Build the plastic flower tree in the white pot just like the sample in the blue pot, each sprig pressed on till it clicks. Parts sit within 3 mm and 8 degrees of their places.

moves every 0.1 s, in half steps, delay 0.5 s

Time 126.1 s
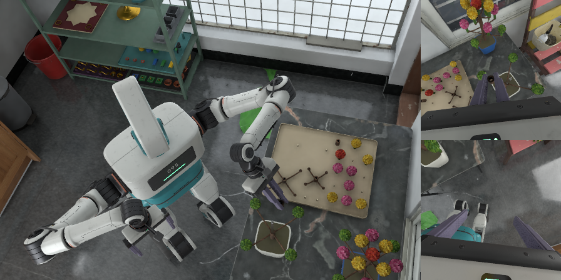C558 R404839354500600500423500436128e332786336 L510839375544582464437500422017e517794461

hold
hold
L500508500
L500516500501502498500
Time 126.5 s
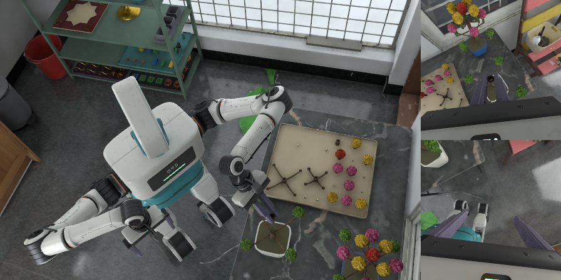C558 R404839354500600500423500436128e332786336 L504841367544582464437500423017e515794454

L500518500
L500518500
L500520500
L500520500
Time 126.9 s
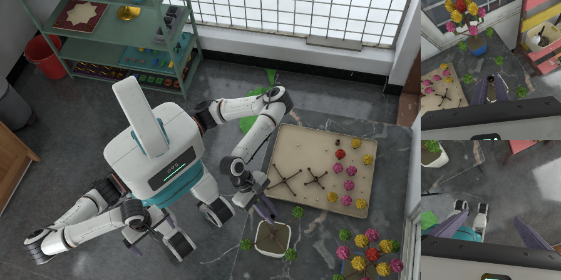C558 R404839354500600500423500436128e332786336 L504842367544582463437500423017e515794454

L502520501
L502520501
L500512500
hold
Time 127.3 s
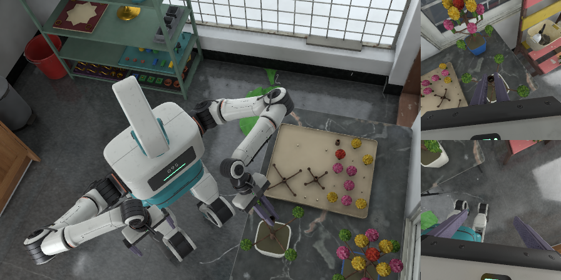C558 R404839354500600500423500436128e332786336 L504846367544582464436501423017e516796454

hold
L500528500
L500558500
L500570500e507522492
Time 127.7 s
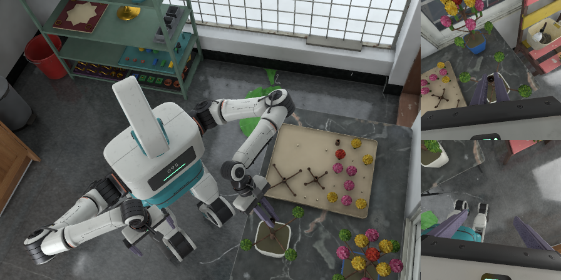C558 R404839354500600500423500436128e332786336 L504850367544582463436500423017e517797454

L500568500
L500566500
L500564500
L500544500
